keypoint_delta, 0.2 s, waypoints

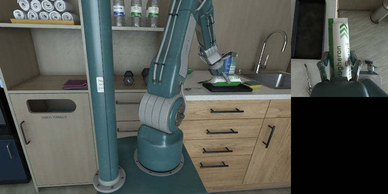R 418 221 808, 61 79 9, 17 -2 -99, 50. Base. Camera 311, 1 37 93, 100 -2 0

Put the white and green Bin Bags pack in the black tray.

R536502583500498493499499510 B500500500
